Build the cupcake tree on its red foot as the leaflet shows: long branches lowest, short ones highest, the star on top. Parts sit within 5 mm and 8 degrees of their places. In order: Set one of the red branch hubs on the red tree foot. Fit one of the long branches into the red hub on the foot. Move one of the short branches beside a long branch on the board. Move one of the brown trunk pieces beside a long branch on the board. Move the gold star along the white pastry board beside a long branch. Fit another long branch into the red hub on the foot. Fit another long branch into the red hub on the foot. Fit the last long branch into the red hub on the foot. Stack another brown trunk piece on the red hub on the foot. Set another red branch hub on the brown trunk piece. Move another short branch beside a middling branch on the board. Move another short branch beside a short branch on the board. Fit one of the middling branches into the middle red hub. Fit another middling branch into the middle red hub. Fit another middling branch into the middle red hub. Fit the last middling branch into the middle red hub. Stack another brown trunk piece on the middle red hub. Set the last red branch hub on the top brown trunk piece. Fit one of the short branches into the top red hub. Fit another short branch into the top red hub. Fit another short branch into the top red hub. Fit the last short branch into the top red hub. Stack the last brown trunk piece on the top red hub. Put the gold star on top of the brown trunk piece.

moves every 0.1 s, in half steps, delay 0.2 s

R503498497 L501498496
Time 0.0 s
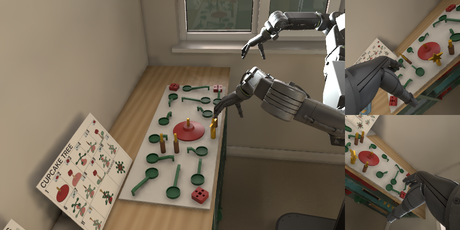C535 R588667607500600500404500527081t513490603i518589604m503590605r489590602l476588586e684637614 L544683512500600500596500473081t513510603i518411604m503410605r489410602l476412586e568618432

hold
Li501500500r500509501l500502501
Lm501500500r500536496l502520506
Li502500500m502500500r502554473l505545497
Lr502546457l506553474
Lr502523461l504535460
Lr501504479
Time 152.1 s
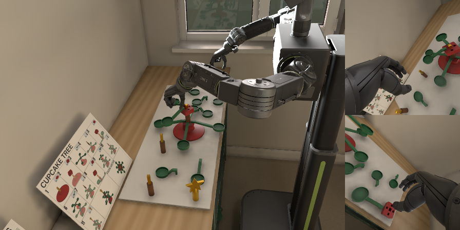C535 R550695646500600500402500520037t513515605i520564605m505564605r491533556l482533550e644639665 L492665510500600500584500446028t513481605i520441605m505441605r492466555l482468549e550613432

R503454499e497452501 L503454499e497454501
R503450499e497450501 L503450499e497450501
R503446499e497448501 L501446498e497448501
R503446499e497446501 L503446499e497446501
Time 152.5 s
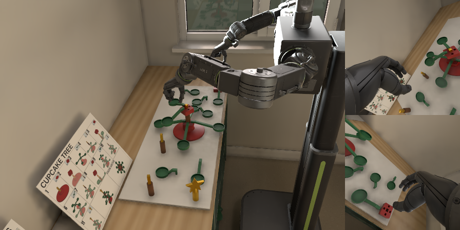C535 R550689646500600500402500520037t513515605i520564605m505564605r491533556l482533550e644633665 L492658510500600500584500446028t513481605i520441605m505441605r492466555l482468549e549607432

R503450499e495444502 L503450499e497446501
R501460498e495446502 L503460499e497450501
R501474498e495464502 L503474499e497466501
hold
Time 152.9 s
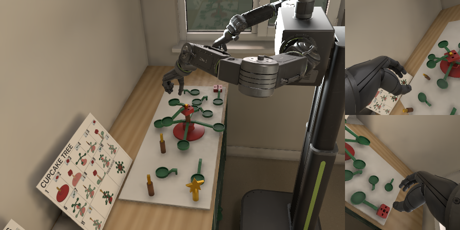C535 R550680646500600500402500520037t513515605i520564605m505564605r491533556l482533550e644622665 L492649510500600500584500446028t513481605i520441605m505441605r492466555l482468549e549596432

hold
hold
hold
R504516500
R504540500e485486507
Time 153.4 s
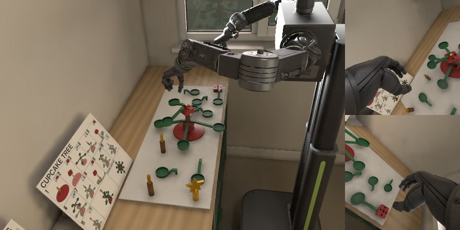C535 R550678646500600500402500520037t513515605i520564605m505564605r491533556l482533550e644620665 L492648510500600500584500446028t513481605i520441605m505441605r492466555l482468549e549594432

R504572501e468482511
R502598501e449482515
R503624499
R505638498500498500500
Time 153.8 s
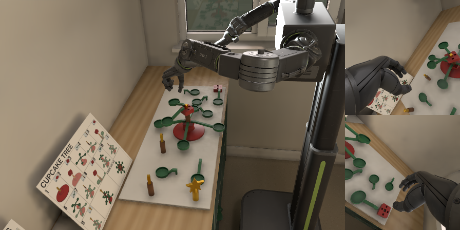C535 R550686646500600500402500520037t513515605i520564605m505564605r491533556l482533550e642618666 L492648510500600500584500446028t513481605i520441605m505441605r492466555l482468549e549594432

R507642498e414520508
R508634497
R508618497
R506598496
